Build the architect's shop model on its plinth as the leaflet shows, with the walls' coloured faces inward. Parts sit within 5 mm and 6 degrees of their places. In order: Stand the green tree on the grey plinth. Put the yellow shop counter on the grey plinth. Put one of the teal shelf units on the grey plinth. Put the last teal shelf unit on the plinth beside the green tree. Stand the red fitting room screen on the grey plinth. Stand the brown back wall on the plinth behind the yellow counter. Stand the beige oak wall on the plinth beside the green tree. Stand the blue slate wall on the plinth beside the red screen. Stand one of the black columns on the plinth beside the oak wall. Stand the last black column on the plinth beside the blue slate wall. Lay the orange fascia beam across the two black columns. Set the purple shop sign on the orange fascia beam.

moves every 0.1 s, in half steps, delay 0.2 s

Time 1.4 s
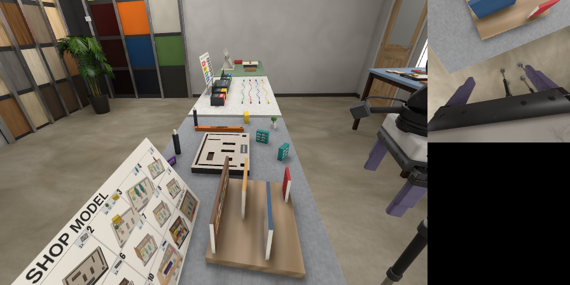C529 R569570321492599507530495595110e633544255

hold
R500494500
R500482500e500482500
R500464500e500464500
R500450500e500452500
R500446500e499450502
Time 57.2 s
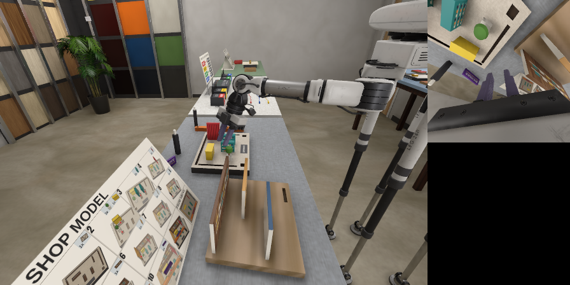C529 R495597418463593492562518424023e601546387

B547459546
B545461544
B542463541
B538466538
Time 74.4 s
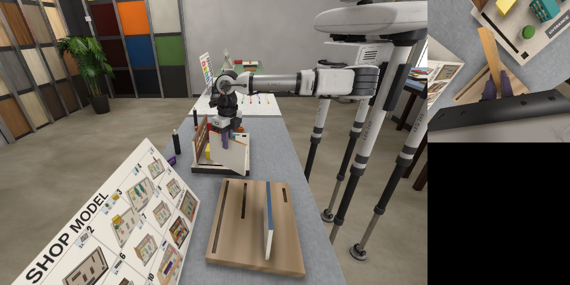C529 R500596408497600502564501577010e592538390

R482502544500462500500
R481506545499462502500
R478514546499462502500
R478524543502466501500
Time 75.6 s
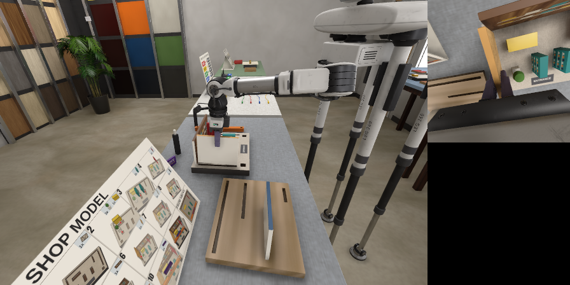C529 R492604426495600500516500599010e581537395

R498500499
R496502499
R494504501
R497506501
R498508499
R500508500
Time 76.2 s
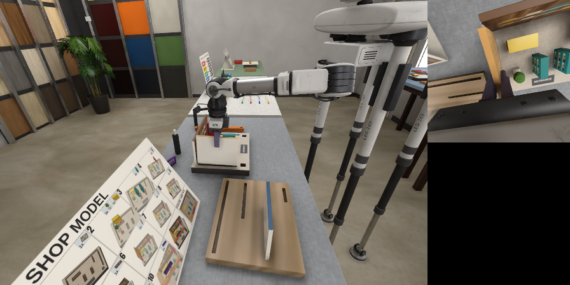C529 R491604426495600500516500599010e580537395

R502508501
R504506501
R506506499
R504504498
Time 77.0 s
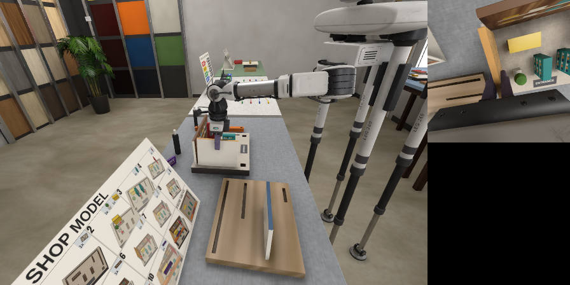C529 R492607425494600501516500599010e581539395

R494506501499500494500
R497502501
hold
hold
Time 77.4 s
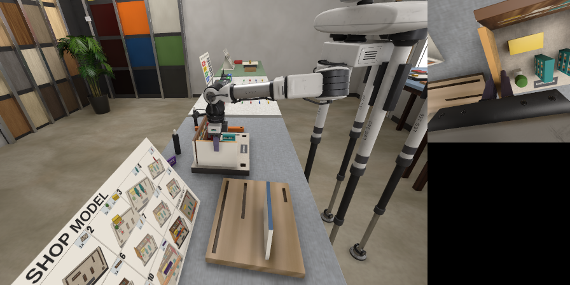C529 R491609426498600500516500599010e577540396

R500500500500500500514
hold
hold
hold
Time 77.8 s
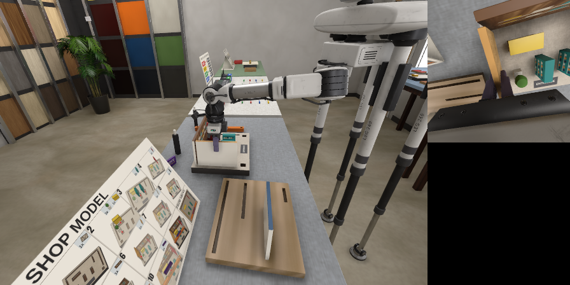C529 R491609426499600500516501599010e577540396

hold
hold
R500478500
R501454498500498500516
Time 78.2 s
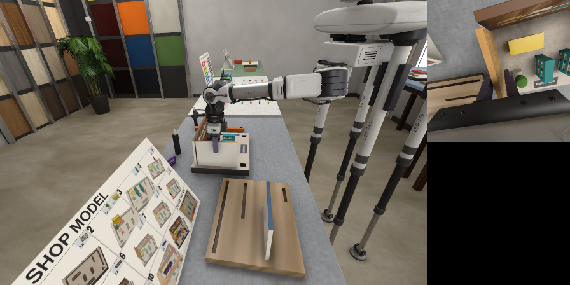C529 R491609426499600500516501599024e577540396

R503426492497494501500
R509416480497488501500
R518428456495478504500e536474491
R528456434493470507500e549500475
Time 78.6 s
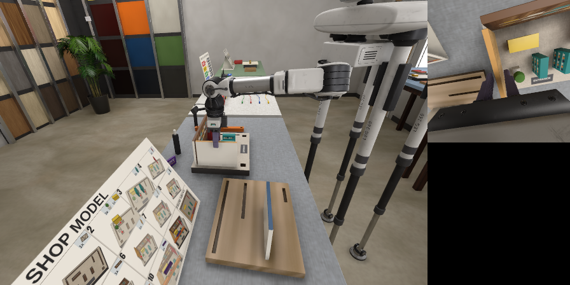C529 R491601425499600499514501599029e578536397

R532480425490466510500e557506471
R528490427491464513500
R525492432491466513500
R524496437493466514500e554506479
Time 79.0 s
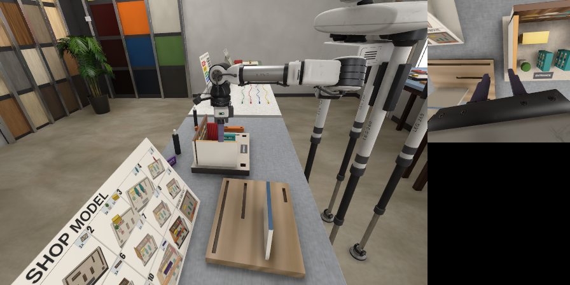C529 R496591414495600494495506600040e587533394

R524498437494466515500e554524474
R523500438496466517500e552522478
R525500439497464515500
R525500442496464512500
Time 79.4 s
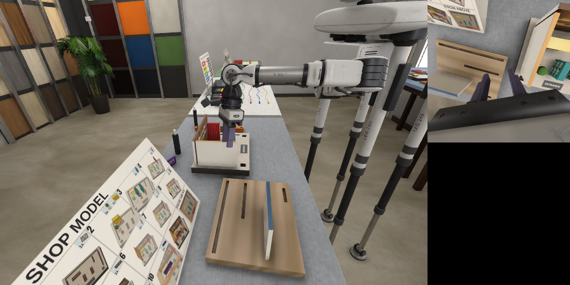C529 R501590400487598487471509595040e598534389

R527500441498464510500
R526500438499464509500
R527500436501462506500
R529500437502462504500
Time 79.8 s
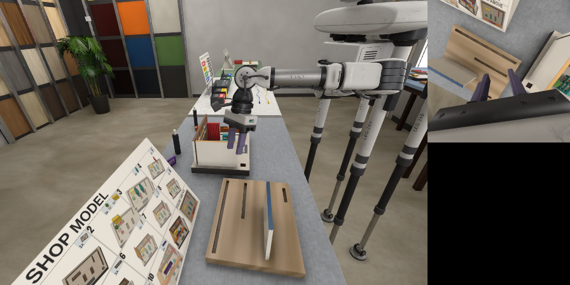C529 R506589388482596481447507585040e607535387

R530500438501462503500
R530500436497462501500
R530502436497462501500
R531504434496462502500
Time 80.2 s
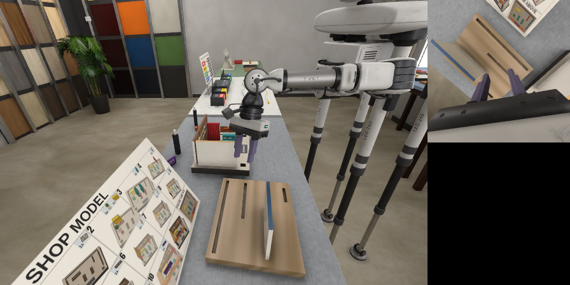C529 R512589375484596477427504568040e613534387

R533506431495462504500
R534512426493462503500
R531522427494464505500
R532534430494466508500
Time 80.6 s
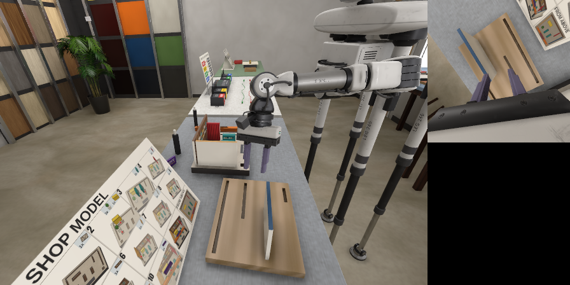C529 R519590362489595471411504546040e616534387

R523540450494474508500
R513540470495482507500
R502526490
R502512497499496502500
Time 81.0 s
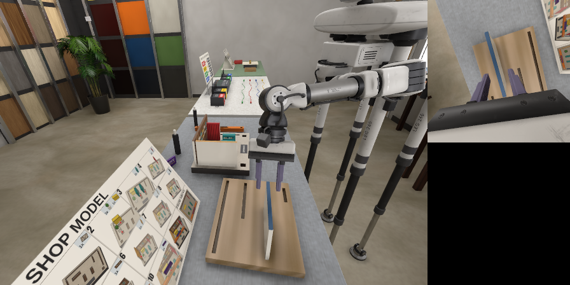C529 R525596348493594465403501524040e619536386

hold
hold
hold
R497516493
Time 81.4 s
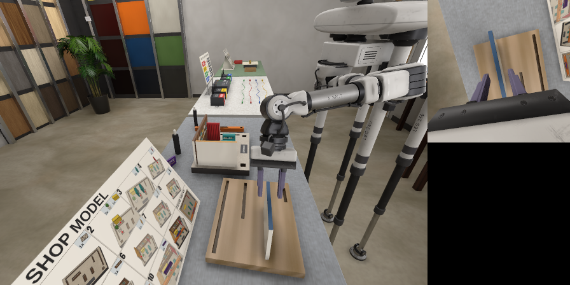C529 R526600347492593464402499520040e619538385

R495534487
R494550481
R495552482500500500467
R497544483
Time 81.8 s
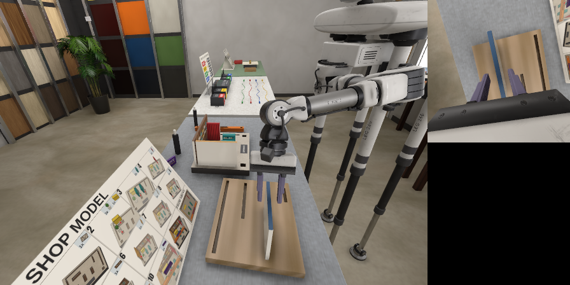C529 R525604345492593464402499520040e619540385

R498530489
R499516494
R499506497
hold
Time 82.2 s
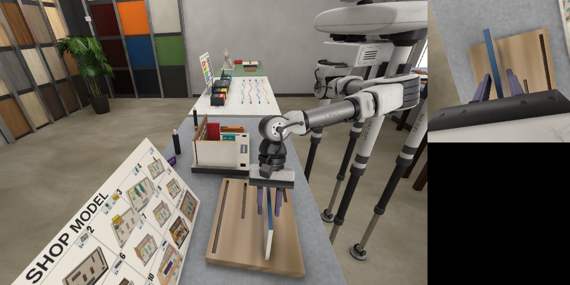C529 R524612342492593464402500520027e617544384

hold
hold
R500498500500500500497
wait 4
R500498500
hold
hold
R500478500
R502454501500502500500
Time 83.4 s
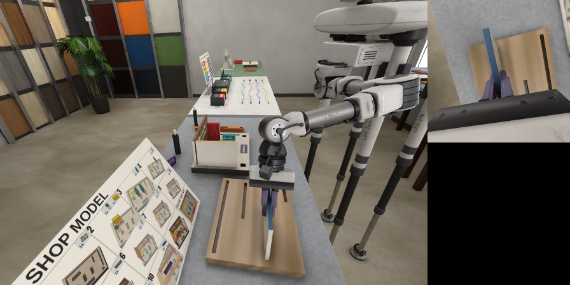C529 R524612342492593464402500520010e617545384

R501424503500506500500
R500404507500510500500
R497390518500514500500
R496390531498516499500
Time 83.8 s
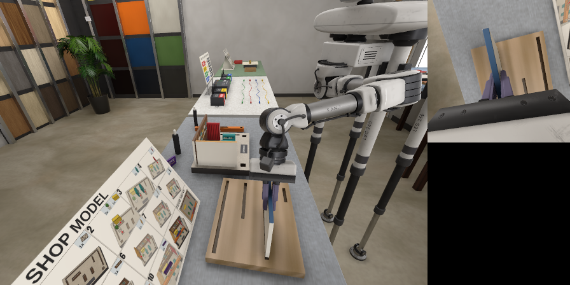C529 R525604342492593464402500521010e618541384

R492398550497520501500e513472509
R492408565499522502500e515490503
R493424580500524500500e515492503
R491436591500524500500e504498501
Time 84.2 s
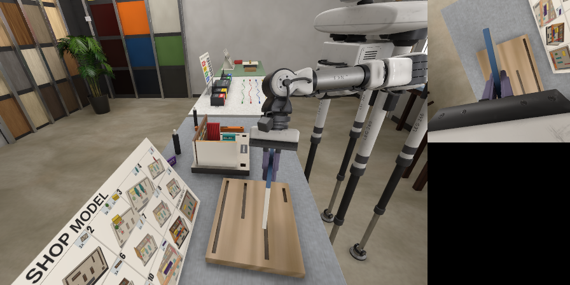C529 R523582348488593464405500532010e620532387

R487452603500526500500e500502500
R486464607500526500500e499496502
R487476610500528500500
R488484613500528500500
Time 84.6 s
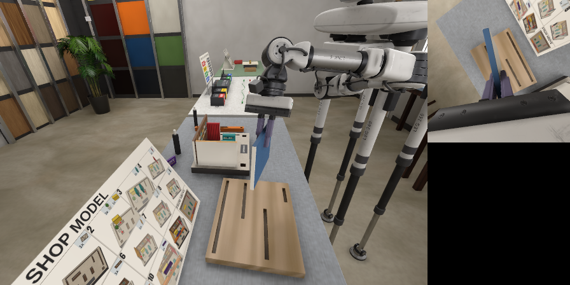C529 R522569366482593467412500548010e622532387

R488492616500528500500
R485496616500528500500
R485498616500530500500
R486500615500530500500
